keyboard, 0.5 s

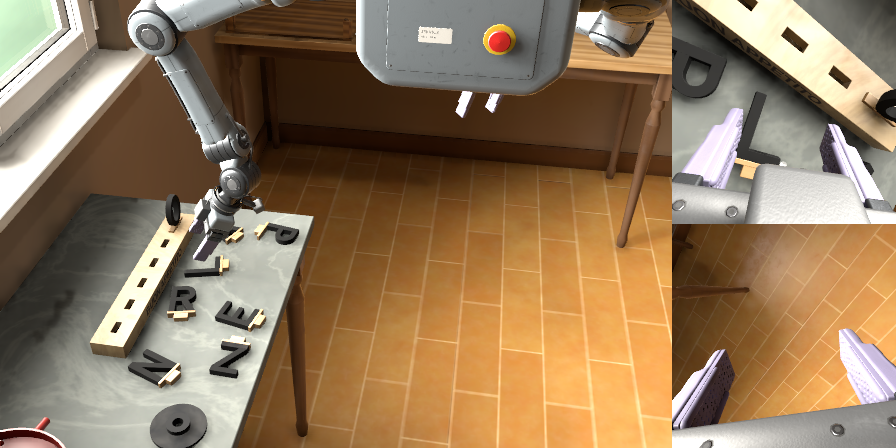R 337 933 1704, -27 96 5, 80 19 57, 94. L -318 1081 1371, -53 85 5, -22 -20 95, 72. Base. Camera 1961, -1 60 80, 100 1 0

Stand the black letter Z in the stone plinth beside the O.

L> d33 f5 s116 i10 q19 l15
